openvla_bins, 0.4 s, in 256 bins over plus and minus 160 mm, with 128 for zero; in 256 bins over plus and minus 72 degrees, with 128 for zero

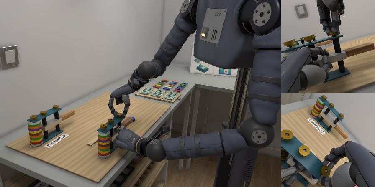R -90 83 1004, -5 94 34, -97 -13 21, 20, tips 15 28 124, 24 62 125, 6 63 126, -10 43 56, -22 42 51. L -67 200 981, -27 45 86, 75 65 -11, 0, tips 33 -78 94, 29 -110 121, 6 -40 64, -10 -37 59, -22 -38 54. Camera 1423, 4 -94 -35

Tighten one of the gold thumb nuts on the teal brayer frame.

128 125 127 130 82 111 78 128 124 128 128 131 128 128 132 128 128 128 128 128 128 128 128 128 128 128 128 128 0 128 128 128 128 128 128 128 128 128 128 128 128 128 128 128
